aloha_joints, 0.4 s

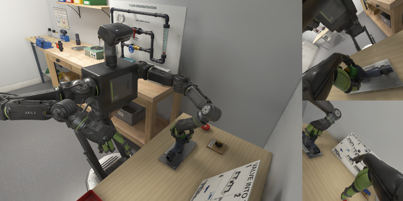R joints 61 102 -47 132 92 -41 15, 403 -316 223, 32 14 -94, 86 37 35, 96, tips 15 -12 123, 24 105 124, 6 106 125, -10 40 66, -21 39 59. L joints 91 3 -91 40 123 -112 -121, 499 37 110, 0 0 -100, 97 26 0, 54, tips 15 -12 124, 24 -81 125, 6 -81 125, -10 -40 64, -21 -39 58. Torso joints 395. Base. Camera 773 -592 713, -52 68 -51, 77 64 5
[1.596, 0.049, -1.581, 0.704, 2.138, -1.955, -2.119, 0.56, 0.015, -0.012, 0.124, 0.024, -0.081, 0.125, 0.006, -0.081, 0.125, -0.010, -0.040, 0.064, -0.021, -0.039, 0.058, 1.068, 1.784, -0.821, 2.302, 1.598, -0.711, 0.260, 1.00, 0.015, -0.012, 0.123, 0.024, 0.105, 0.124, 0.006, 0.106, 0.125, -0.010, 0.040, 0.066, -0.021, 0.039, 0.059, 0.395, 0.000, 0.000, 0.000]

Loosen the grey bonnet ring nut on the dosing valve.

[1.609, 0.348, -1.586, 1.129, 2.236, -1.466, -1.414, 0.40, 0.016, -0.031, 0.122, 0.023, -0.071, 0.124, 0.006, -0.071, 0.123, -0.010, -0.040, 0.061, -0.020, -0.040, 0.055, 1.073, 1.782, -0.811, 2.299, 1.608, -0.723, 0.257, 1.00, 0.015, -0.012, 0.123, 0.023, 0.106, 0.124, 0.006, 0.106, 0.125, -0.010, 0.040, 0.066, -0.021, 0.040, 0.059, 0.392, 0.000, 0.000, 0.000]
